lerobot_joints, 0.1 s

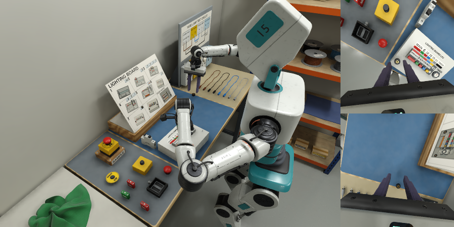R joints 95 51 -90 91 -83 91 -50, 504 -269 97, 0 8 -100, 100 1 1, 46. L joints 89 58 -78 122 -84 100 98, 373 232 107, -1 0 -100, 53 -85 0, 42. Torso joints 337. Base. Camera 111 895 926, 33 -69 -65, -91 -42 -2
{"right_j1.pos": 95.4, "right_j2.pos": 50.6, "right_j3.pos": -89.9, "right_j4.pos": 90.6, "right_j5.pos": -83.2, "right_j6.pos": 91.1, "right_j7.pos": -50.2, "right_grip.pos": 36, "left_j1.pos": 88.9, "left_j2.pos": 57.6, "left_j3.pos": -77.7, "left_j4.pos": 122.5, "left_j5.pos": -83.9, "left_j6.pos": 99.9, "left_j7.pos": 97.7, "left_grip.pos": 33, "t1.pos": 336.8, "forward.pos": 0.0, "left.pos": 0.0, "turn_left.pos": 0.0}

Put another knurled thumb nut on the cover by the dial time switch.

{"right_j1.pos": 94.2, "right_j2.pos": 52.0, "right_j3.pos": -91.1, "right_j4.pos": 86.4, "right_j5.pos": -86.6, "right_j6.pos": 91.6, "right_j7.pos": -57.1, "right_grip.pos": 36, "left_j1.pos": 89.0, "left_j2.pos": 57.6, "left_j3.pos": -77.6, "left_j4.pos": 122.3, "left_j5.pos": -83.9, "left_j6.pos": 100.0, "left_j7.pos": 97.5, "left_grip.pos": 33, "t1.pos": 337.0, "forward.pos": 0.0, "left.pos": 0.0, "turn_left.pos": 0.0}
